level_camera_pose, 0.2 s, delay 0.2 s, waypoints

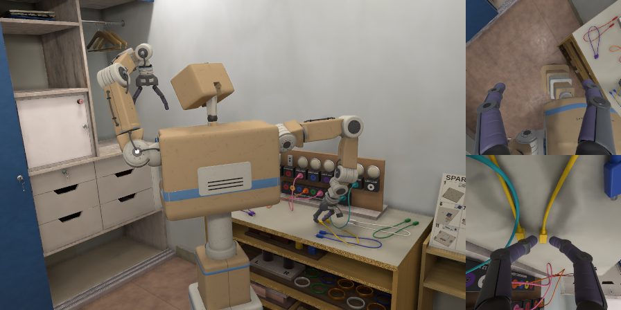R 383 718 1607, -21 86 47, -91 0 -41, 19, tips 0 -18 146, 0 18 146. L -368 153 1581, -4 99 15, 96 -1 29, 126, tips 0 75 146, 0 -74 147. Base. Camera 741, -1 23 97, 100 5 0
R596680652479586547409500459019t500500500i500500500 L408538645496599515596499529126t500500500i500500500 B500500500

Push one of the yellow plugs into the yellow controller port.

R596681652479586547409500459019t500501500 B499500500
